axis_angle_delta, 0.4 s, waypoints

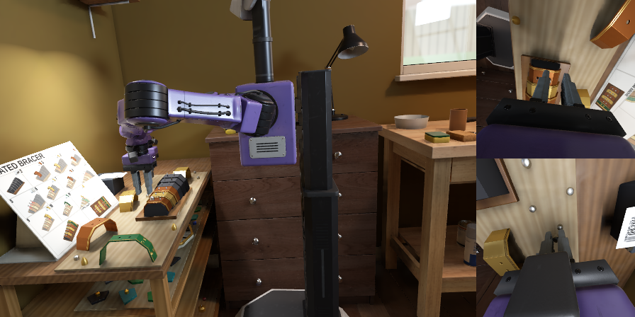R 590 -189 66, 0 0 -100, 100 9 0, 13. L 456 157 116, 0 0 -100, 100 9 0, 26. Base. Camera -12 1118 444, 15 -96 -24, -99 -13 -8

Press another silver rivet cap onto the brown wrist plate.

right position: -7.6 14.6 5.2; rotation: -0.55 0.81 0.18 0.2; gripper: 0.7
left position: 6.2 15.0 -1.1; rotation: 0.29 0.80 0.52 0.1
